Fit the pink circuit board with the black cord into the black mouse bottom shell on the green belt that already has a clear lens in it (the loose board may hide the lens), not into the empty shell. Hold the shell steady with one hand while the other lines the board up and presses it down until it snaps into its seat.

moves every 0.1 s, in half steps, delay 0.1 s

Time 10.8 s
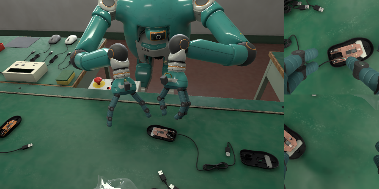C540 R480630376512580442406491467126t500425646i512574647m488574647e420614452 L522624374489584447424527559041t500530646i512472647m488472647e596600425

R493484528 L505484524
L502494510e500504500
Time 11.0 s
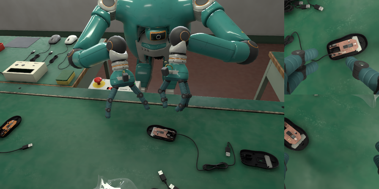C540 R480628380512580442406491467126t500424646i512574647m488574647e419614453 L522622377489584447424527559041t500530646i512472647m488472647e597599425

hold
hold
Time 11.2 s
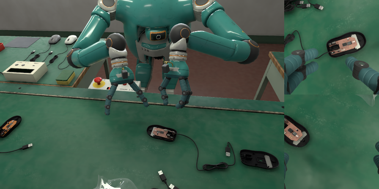C540 R479627381512580442406491467126t500424646i512574647m488574647e418614453 L523621379489584447423527559041t500530646i512472647m488472647e597599425

hold
L500500500
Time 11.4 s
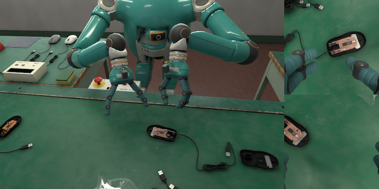C540 R479627381512581442406491467126t500424646i512574647m488574647e418614453 L523621379489584447424527559041t500530646i512472647m488472647e597600425

hold
hold
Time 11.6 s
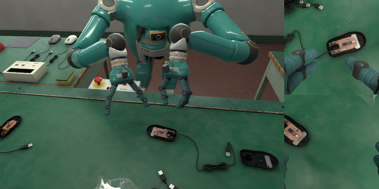C540 R479627381512581442406491467126t500424646i512574647m488574647e418614453 L523621379489584447424527559041t500530646i512472647m488472647e597600425

hold
hold
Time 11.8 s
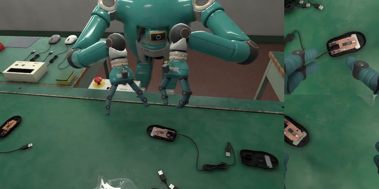C540 R479627381512581442406491467126t500424646i512574647m488574647e418614453 L523621379489584447424527559041t500530646i512472647m488472647e597600425

hold
hold
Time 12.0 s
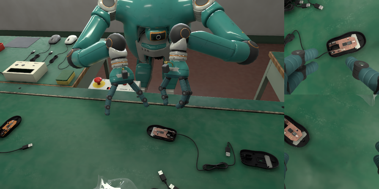C540 R479627381512581442406491467126t500424646i512574647m488574647e418614453 L523621379489584447424527559041t500530646i512472647m488472647e597600425

done
